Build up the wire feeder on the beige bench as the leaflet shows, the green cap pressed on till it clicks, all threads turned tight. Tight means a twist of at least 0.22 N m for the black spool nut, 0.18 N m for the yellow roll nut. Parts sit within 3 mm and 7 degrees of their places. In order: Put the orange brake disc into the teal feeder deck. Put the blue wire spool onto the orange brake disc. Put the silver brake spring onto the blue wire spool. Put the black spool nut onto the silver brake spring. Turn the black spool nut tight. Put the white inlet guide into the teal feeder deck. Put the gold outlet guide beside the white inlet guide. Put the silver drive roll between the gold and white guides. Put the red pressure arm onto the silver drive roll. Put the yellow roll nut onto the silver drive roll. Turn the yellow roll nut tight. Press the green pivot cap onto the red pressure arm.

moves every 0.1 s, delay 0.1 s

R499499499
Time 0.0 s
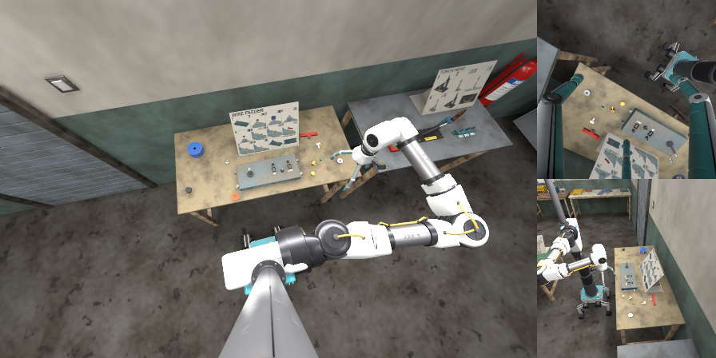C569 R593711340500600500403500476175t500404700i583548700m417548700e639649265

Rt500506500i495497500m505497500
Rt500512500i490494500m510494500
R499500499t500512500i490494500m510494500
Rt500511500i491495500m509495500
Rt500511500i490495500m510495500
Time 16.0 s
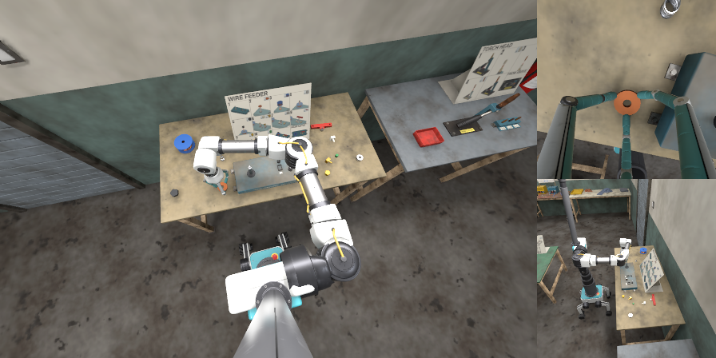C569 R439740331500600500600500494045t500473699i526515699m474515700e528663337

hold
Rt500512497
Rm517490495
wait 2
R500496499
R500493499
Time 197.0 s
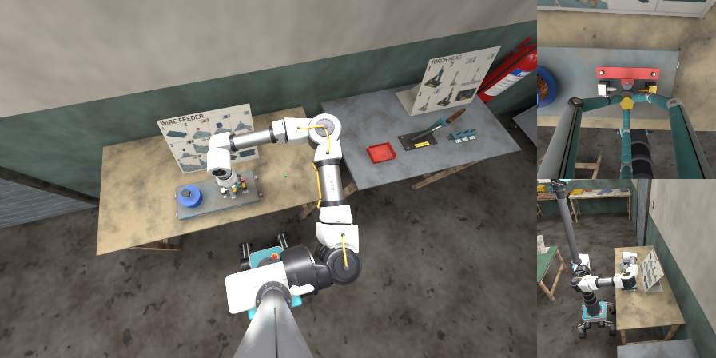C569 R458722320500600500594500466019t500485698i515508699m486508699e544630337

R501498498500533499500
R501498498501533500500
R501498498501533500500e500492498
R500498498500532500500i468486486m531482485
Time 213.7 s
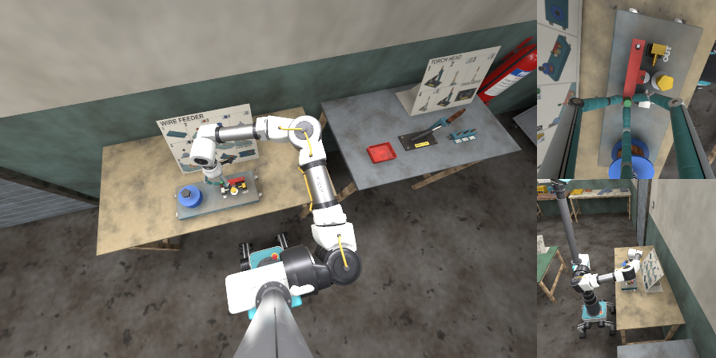C569 R442724331499600498490498401030t500479699i520512699m483510699e529630335

Rt500483501i516509501m484509501
Rt500487501i513507501m487508501
Ri506504500
Ri500500499m496502500
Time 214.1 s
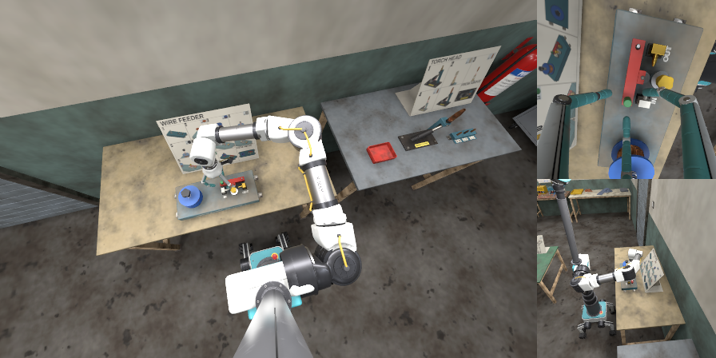C569 R442724331499600498489498401067t500461700i537521700m467520700e529630335

Rt500499500
R499496499
R499487499
R499474498
R500460496
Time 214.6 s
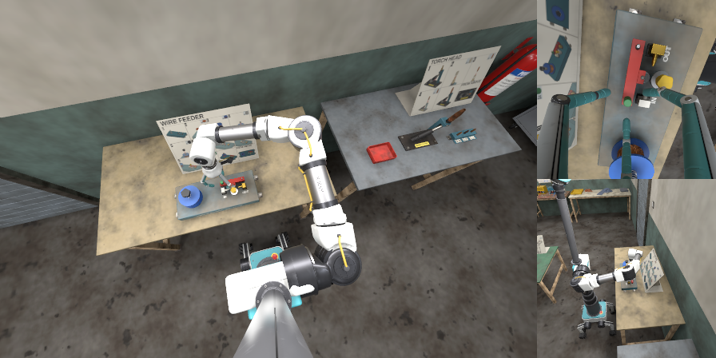C569 R442722331499600498489498401069t500459700i536521699m464521700e530628334

R502450493
R502444492
R503446491501500499500
R502454492
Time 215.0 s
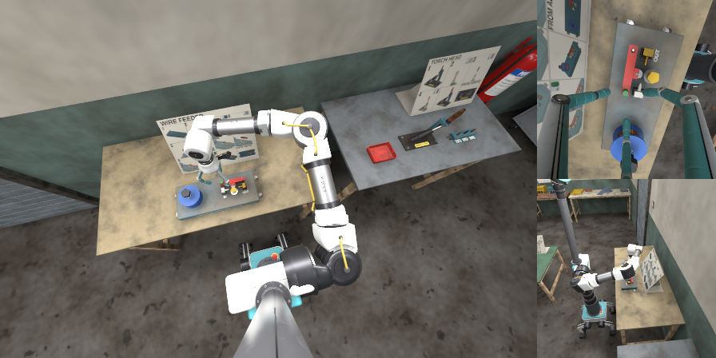C569 R443706329499600498489498401069t500459700i536521699m464521700e532619332

R501465493501499499500
R500480496
hold
hold
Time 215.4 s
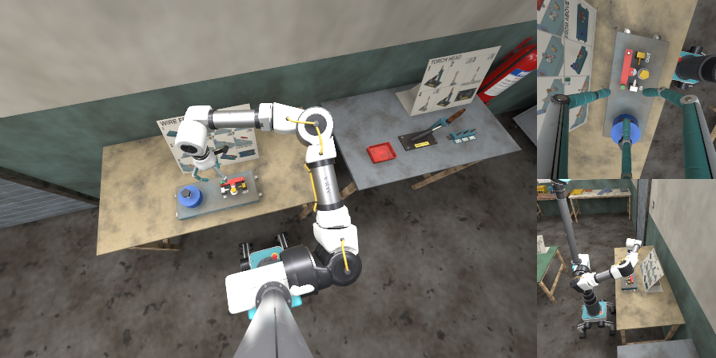C569 R444695328500600500490500400069t500459700i536521699m464521700e532615330

hold
hold
hold
hold
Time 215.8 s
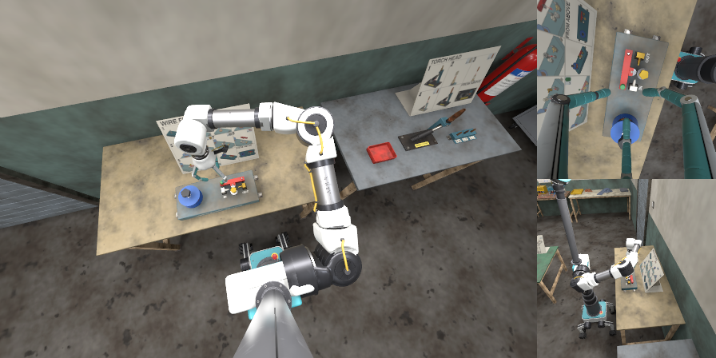C569 R444695328500600499490499400069t500459700i536521699m464521700e532615330

hold
hold
hold
hold
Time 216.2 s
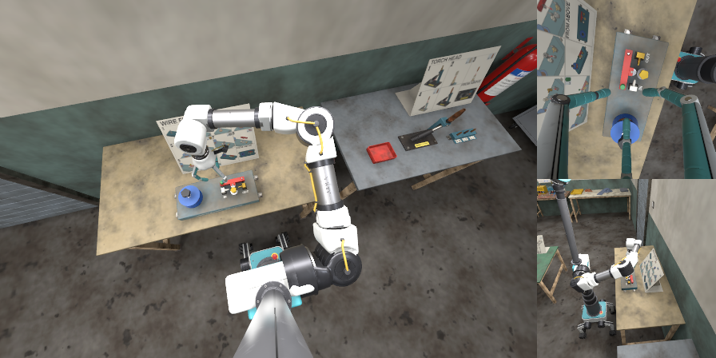C569 R444695328500600499490499400069t500459700i536521699m464521700e532615330

done
